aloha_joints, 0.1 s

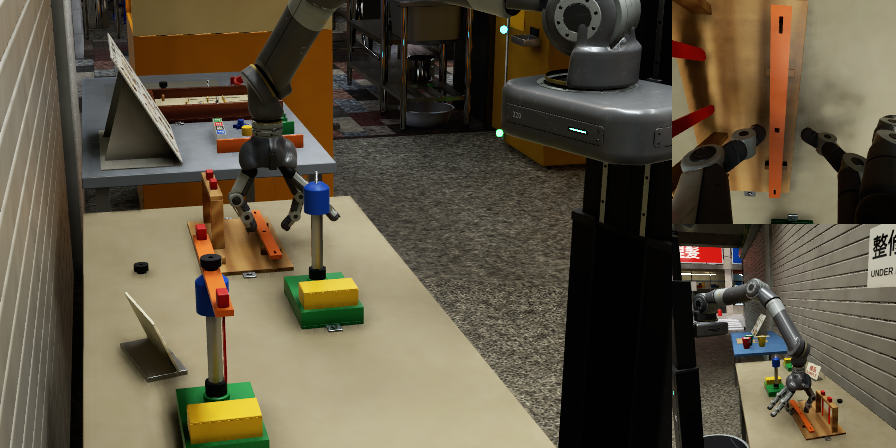R joints 64 74 -19 65 13 53 98, 242 -653 49, 0 0 -100, -94 35 0, 47, tips 0 -37 175, 30 122 160, 0 33 178, -30 125 157. Torso joints 884. Base. Camera 1268 1161 714, -52 -80 -31, -84 55 -1
[1.117, 1.296, -0.333, 1.127, 0.223, 0.919, 1.710, 0.31, 0.000, -0.037, 0.175, 0.030, 0.122, 0.160, 0.000, 0.033, 0.178, -0.030, 0.125, 0.157, 0.884, 0.000, 0.000, 0.000]

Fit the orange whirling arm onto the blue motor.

[1.114, 1.331, -0.334, 1.086, 0.227, 0.921, 1.723, 0.26, 0.000, -0.033, 0.175, 0.030, 0.125, 0.157, 0.000, 0.028, 0.178, -0.030, 0.124, 0.157, 0.884, 0.000, 0.000, 0.000]
